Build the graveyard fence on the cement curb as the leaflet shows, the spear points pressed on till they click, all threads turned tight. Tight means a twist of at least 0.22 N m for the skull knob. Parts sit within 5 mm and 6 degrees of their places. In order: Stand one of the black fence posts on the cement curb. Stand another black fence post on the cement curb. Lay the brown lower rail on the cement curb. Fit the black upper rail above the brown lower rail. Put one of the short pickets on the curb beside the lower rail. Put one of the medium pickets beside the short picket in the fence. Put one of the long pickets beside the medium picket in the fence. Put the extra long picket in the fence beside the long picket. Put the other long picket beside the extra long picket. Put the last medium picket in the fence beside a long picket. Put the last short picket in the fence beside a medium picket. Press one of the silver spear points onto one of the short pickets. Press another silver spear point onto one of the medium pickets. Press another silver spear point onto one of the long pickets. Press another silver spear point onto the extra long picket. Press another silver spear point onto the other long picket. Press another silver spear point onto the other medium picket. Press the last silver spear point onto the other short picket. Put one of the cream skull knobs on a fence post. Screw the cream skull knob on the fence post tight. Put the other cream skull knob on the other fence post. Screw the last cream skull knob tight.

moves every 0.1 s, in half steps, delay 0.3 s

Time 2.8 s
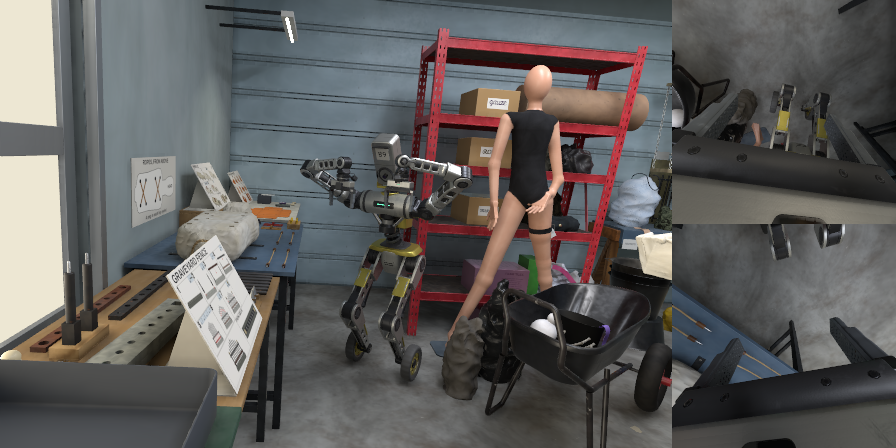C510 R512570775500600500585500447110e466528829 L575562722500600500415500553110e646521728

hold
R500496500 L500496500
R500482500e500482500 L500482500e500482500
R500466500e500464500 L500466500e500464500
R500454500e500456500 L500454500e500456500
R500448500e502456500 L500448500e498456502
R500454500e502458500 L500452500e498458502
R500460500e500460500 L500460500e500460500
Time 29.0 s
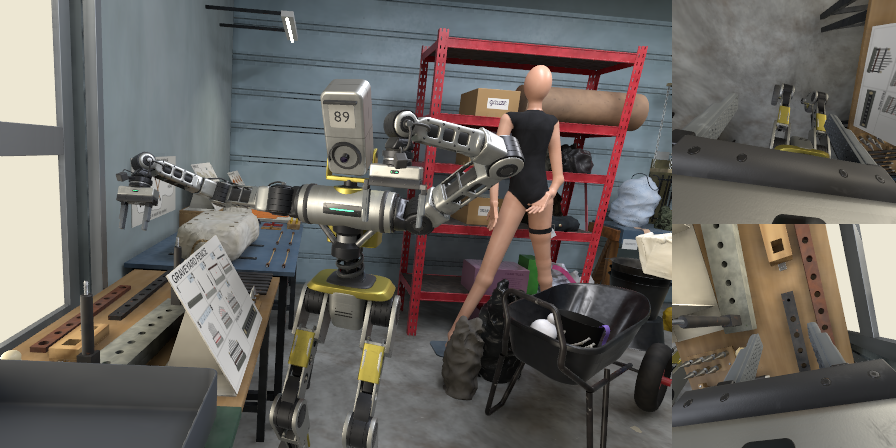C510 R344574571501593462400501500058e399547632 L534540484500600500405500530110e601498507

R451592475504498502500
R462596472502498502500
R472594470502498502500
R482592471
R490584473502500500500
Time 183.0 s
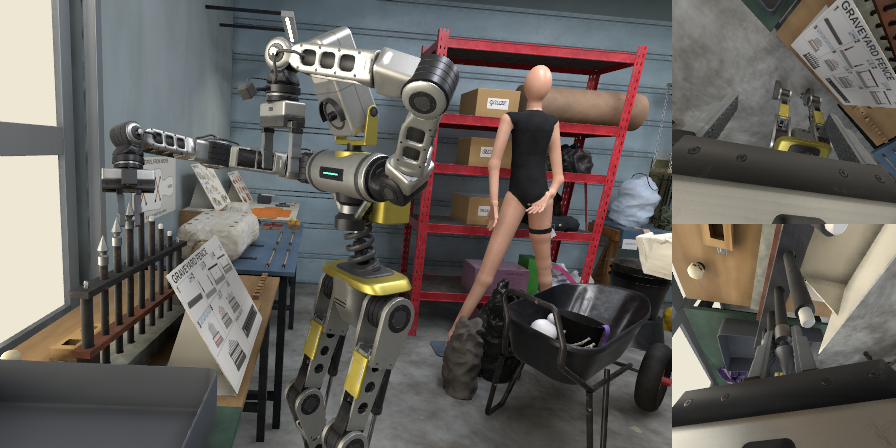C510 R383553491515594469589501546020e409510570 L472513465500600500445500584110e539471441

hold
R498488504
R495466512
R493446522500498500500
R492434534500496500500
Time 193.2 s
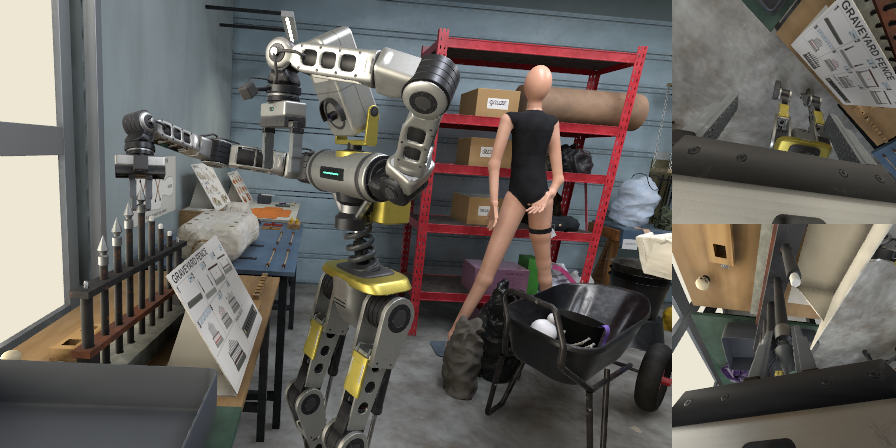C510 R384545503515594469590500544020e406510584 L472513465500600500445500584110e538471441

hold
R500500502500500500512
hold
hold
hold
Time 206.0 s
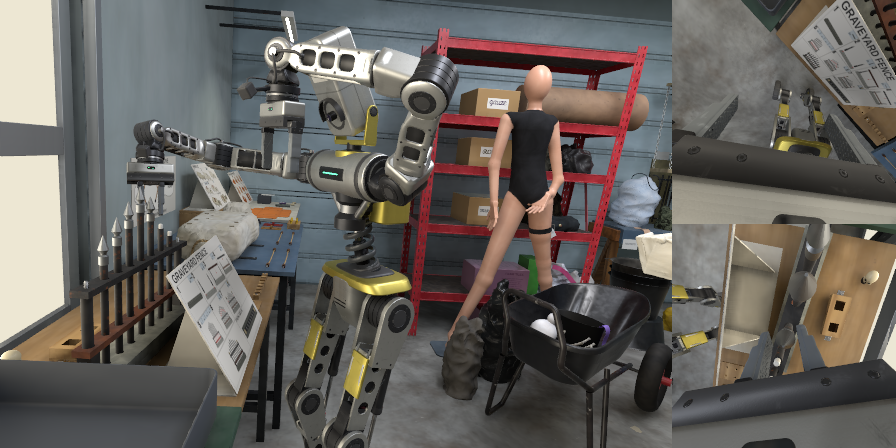C510 R384549518514594470410500456032e406512598 L472513465500600500445500584110e538471441

R512506597500470498500
R516528597500470498500
R521544591500470500500
R523550588502468500500
R523554584502466498500
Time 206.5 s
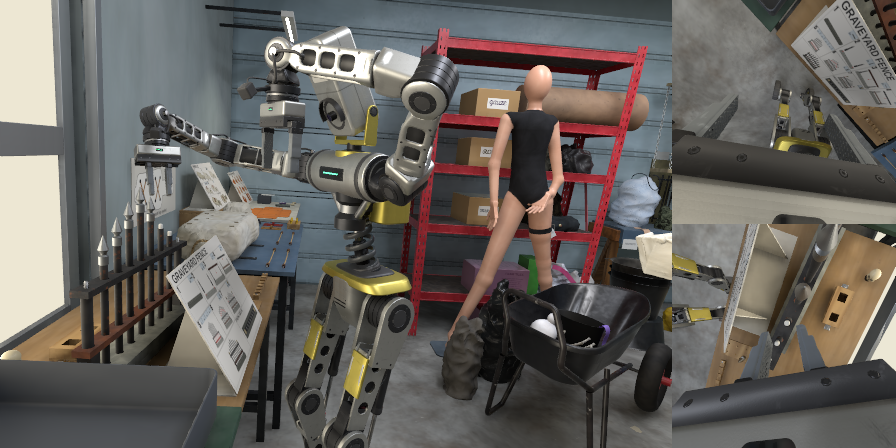C510 R384540535519594473419500441032e408510610 L472513465500600500445500584110e538471441

R523560582500466498500
R523566578500468498500
R526568574502468500500
R526572570502468500500
R526574566500468500500
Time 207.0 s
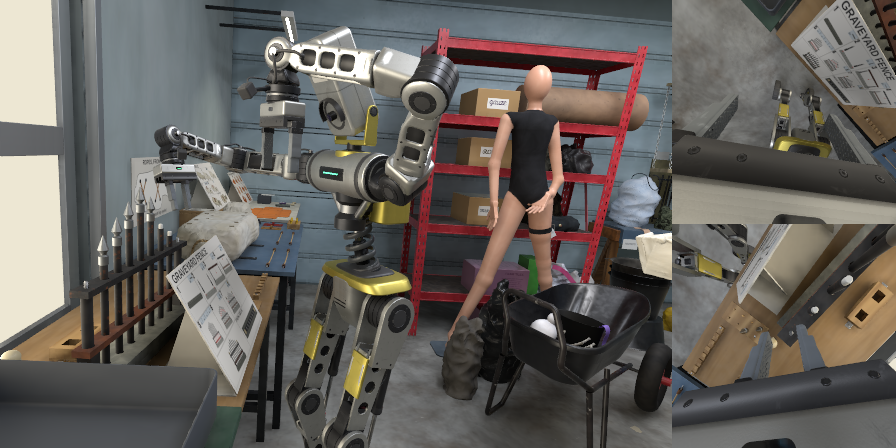C510 R390554560527594480441500420032e415516629 L472513465500600500445500584110e538471441

R528578562500468500500
R529582558500468500500
R529584552500470498500
R529586546500472500500
R532588538500474500500
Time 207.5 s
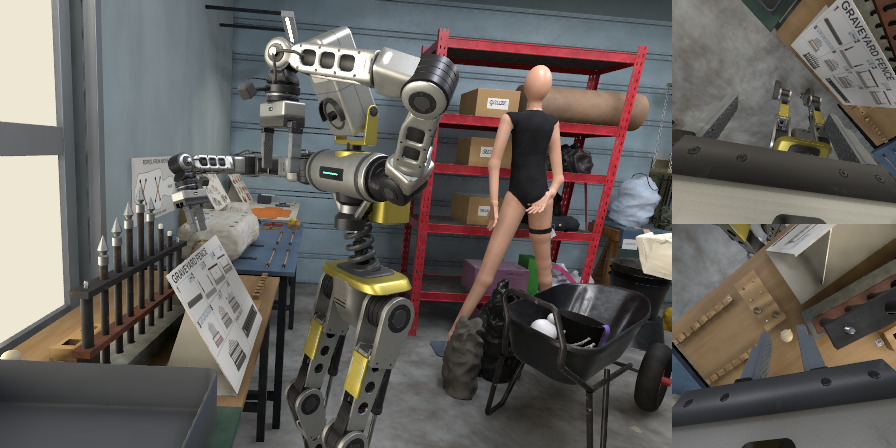C510 R397574579531594489468500405032e424520642 L472513465500600500445500584110e538471441

R532590532502476500500
R533592524502478500500
R535594516500480500500e492512492
R534590508500488500500
R528582504
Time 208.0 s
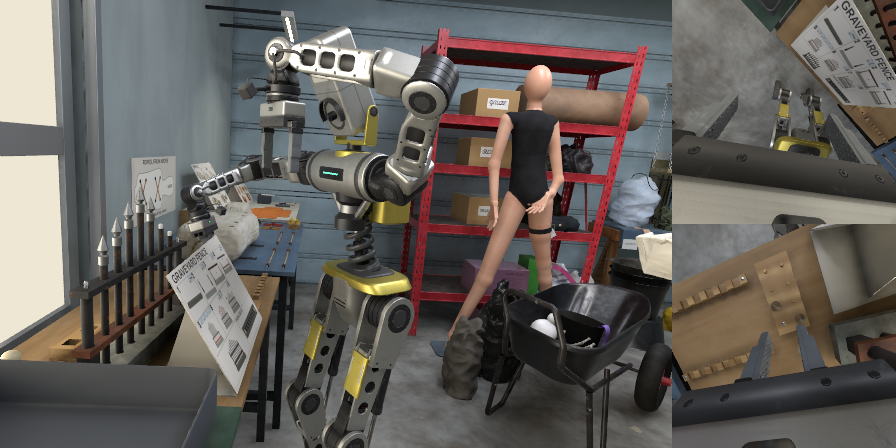C510 R406598591534594498494501400032e428523646 L472513465500600500445500584110e538471441

R526572502
R522558501
R518548501
R514540499
R510530499
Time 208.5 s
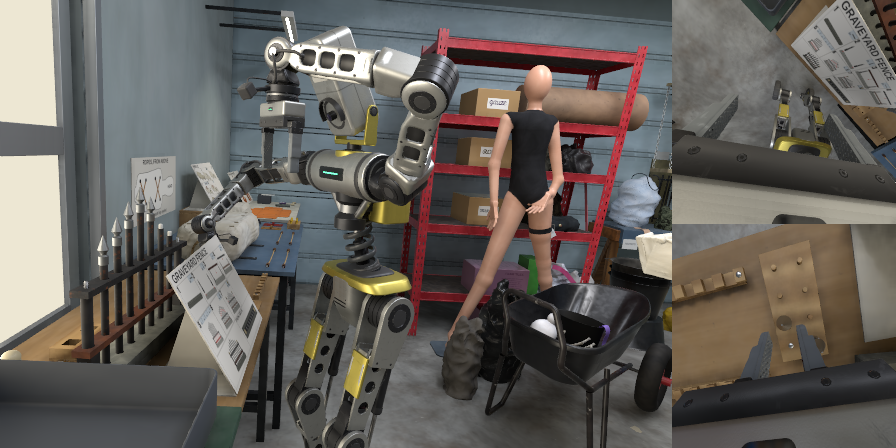C510 R414622593534594502504501400032e425528643 L472513465500600500445500584110e538471441

R508524500
R506516500
hold
hold
R500500500500498500468
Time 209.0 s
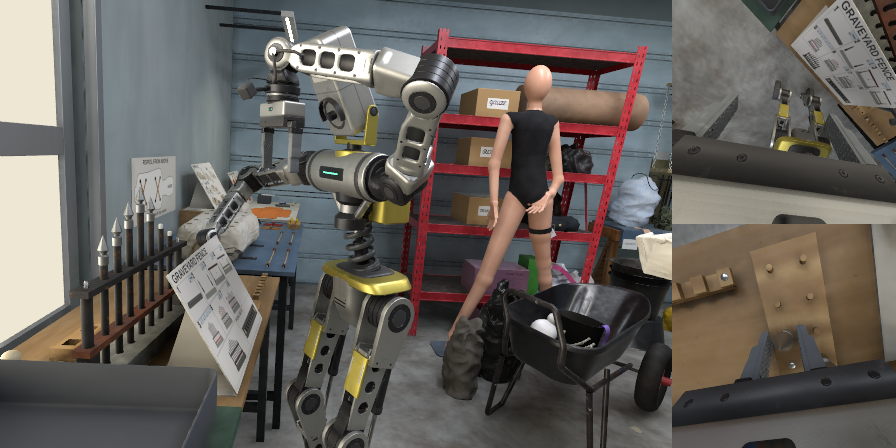C510 R418632593534594502503501400032e424533640 L472513465500600500445500584110e538471441

hold
hold
hold
R500498500
R500482500
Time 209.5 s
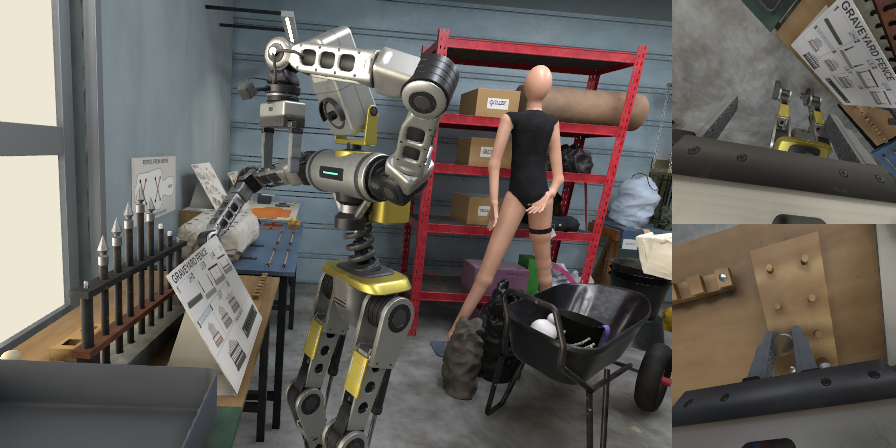C510 R419633593534594502504501400021e424533640 L472513465500600500445500584110e538471441

R500458500
R500434500500502500500
R498416498500506500500
R496404494500512500500
R495398488500518500500
R491396479500522498500
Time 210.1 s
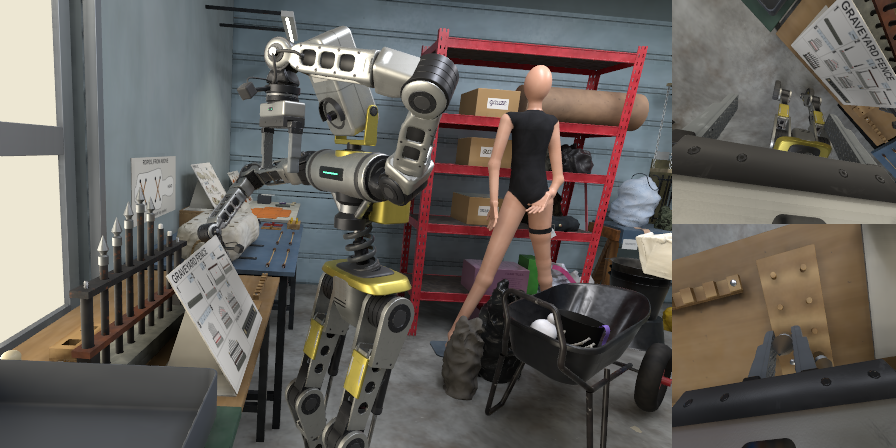C510 R419625593534594502504501400020e426529643 L472513465500600500445500584110e538471441

R486396471500524498500
R482400461500528498500
R479402455500530498500
R475406448500532500500
R471410444500532500500
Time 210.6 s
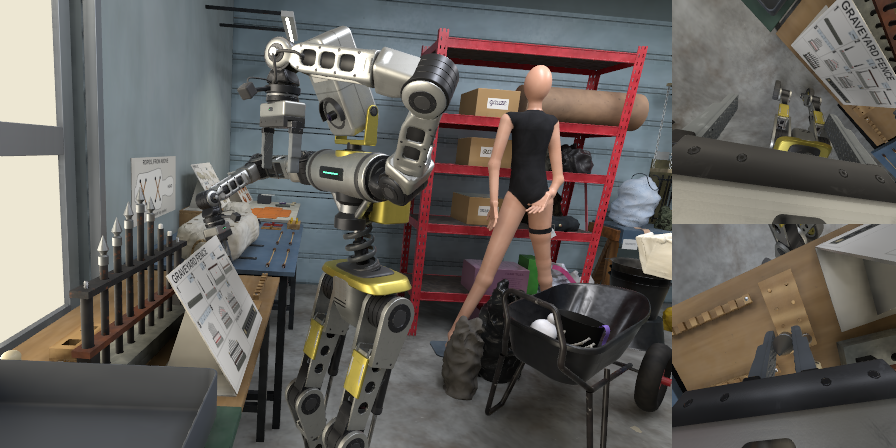C510 R416597589533594496486501401020e432520650 L472513465500600500445500584110e538471441

R468414438498534498500
R466418434498534498500e460492464
R464424430500534500500e458486457
R460428425500534502500
R459432421500534500500
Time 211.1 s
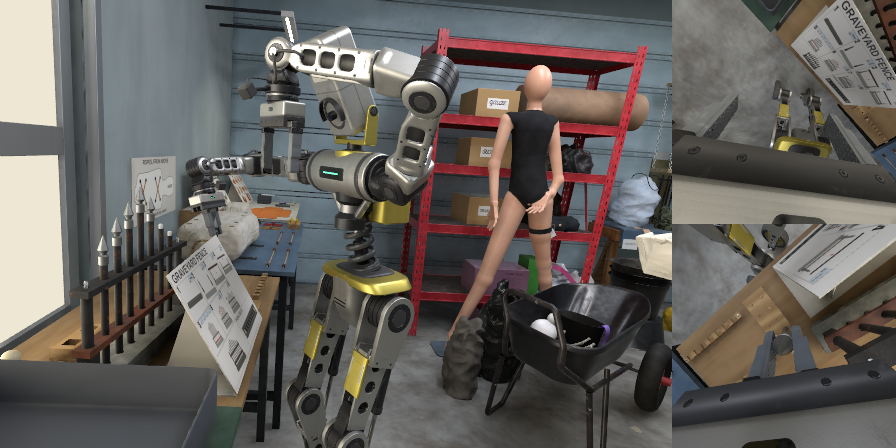C510 R409571575531594486457501410020e427519645 L472513465500600500445500584110e538471441

R457438419500536500500
R455446417500534500500
R453452413498532502500
R453468413498532502500
R453486415500530502500
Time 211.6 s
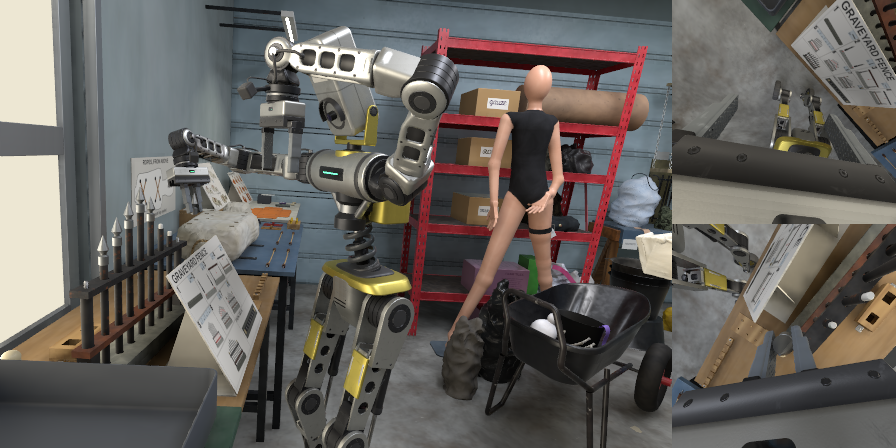C510 R398552554525594477430501429020e415516630 L472513465500600500445500584110e538471441

R464514434500524500500
R478538461500518500500
R491550485498510502500
R496546498498504502500
R500530500
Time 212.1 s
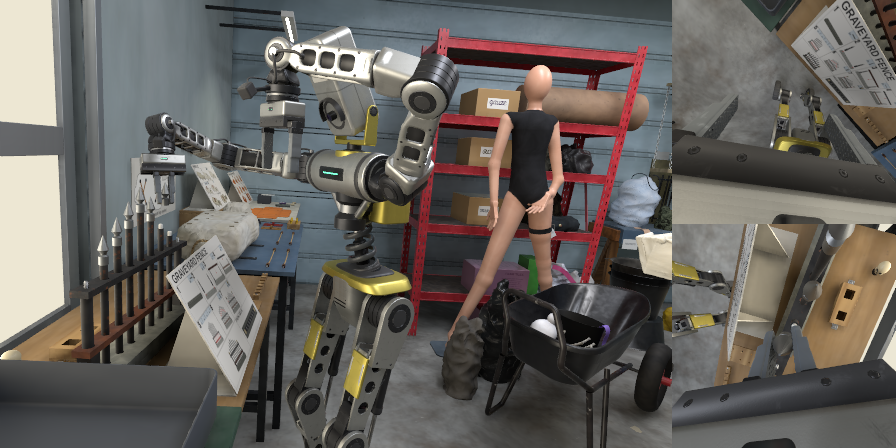C510 R387545531518594471413501451020e407513610 L472513465500600500445500584110e538471441

R500512500e500496502 Le502500500
hold
hold
hold
R500504502
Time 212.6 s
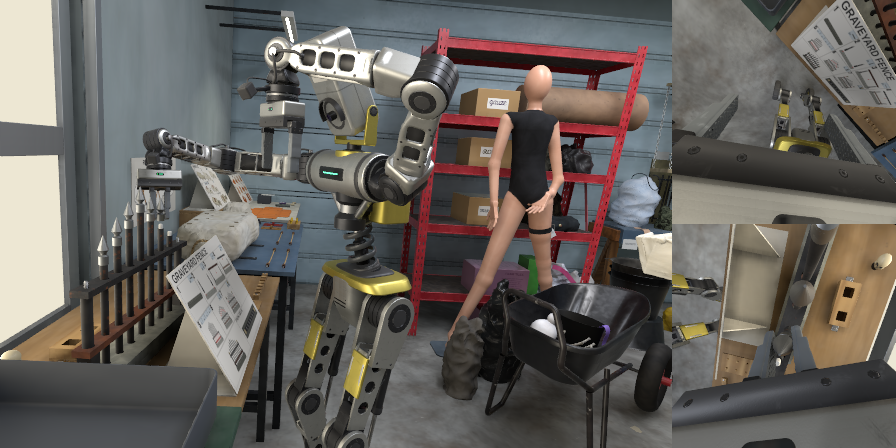C510 R386555529516594470411501455020e407516610 L472513465500600500445500584110e539471441

R500508502498502500500
R500510502
R500512500
R500512500
R500512500
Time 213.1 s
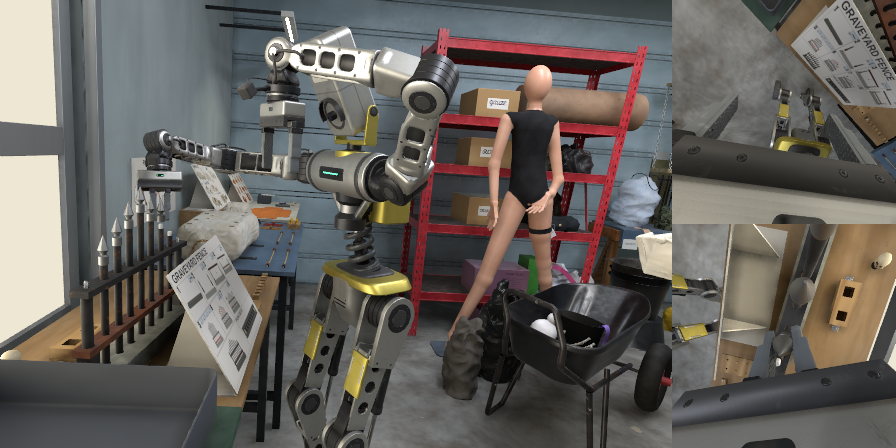C510 R385556530515594469410500456020e408516611 L472513465500600500445500584110e539471441

R500510500
R500512500
R500512500
R500510500
R500508500
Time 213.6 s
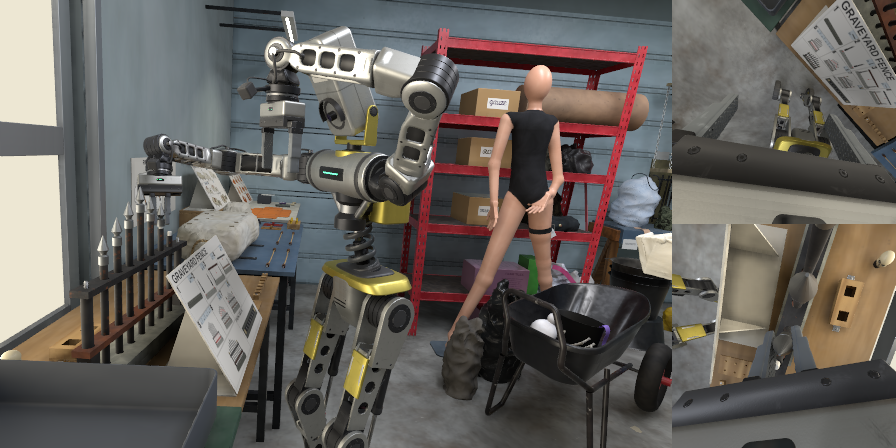C510 R385559530515594469410500456020e408517611 L472513465500600500445500584110e539471441

R500512502
R500516502
R500520502502500498500
R500524502
R498500500500500500500
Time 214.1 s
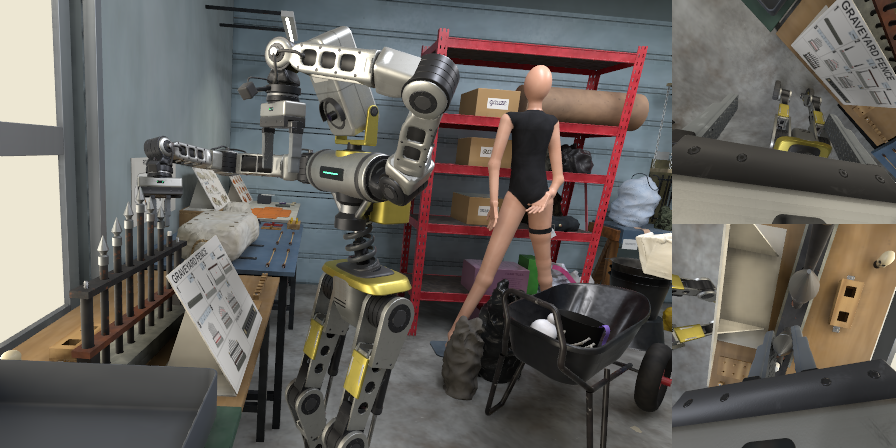C510 R386560530515594468410499456020e408518611 L472513465500600500445500584110e539471441

hold
R498500498500500500500
hold
hold
hold
